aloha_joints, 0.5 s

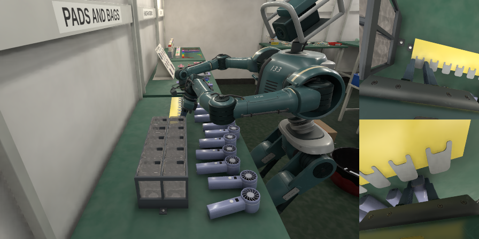R joints 79 57 -87 88 94 -98 36, 432 -331 823, -31 2 -95, -7 -100 0, 29. L joints 83 9 -87 89 63 -89 80, 498 -36 872, 34 0 -94, 0 -100 0, 22. Torso joints 320. Base. Camera 484 903 1351, 2 -89 -45, -100 -1 -2
[1.447, 0.151, -1.511, 1.560, 1.102, -1.551, 1.400, 0.20, 1.372, 0.986, -1.523, 1.541, 1.649, -1.708, 0.627, 0.27, 0.320, 0.000, 0.000, 0.000]

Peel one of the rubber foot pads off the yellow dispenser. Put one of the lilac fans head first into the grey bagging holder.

[1.481, 0.156, -1.477, 1.575, 1.136, -1.587, 1.381, 0.14, 1.439, 1.104, -1.463, 1.753, 1.602, -1.676, 0.708, 0.18, 0.322, 0.000, 0.000, 0.000]
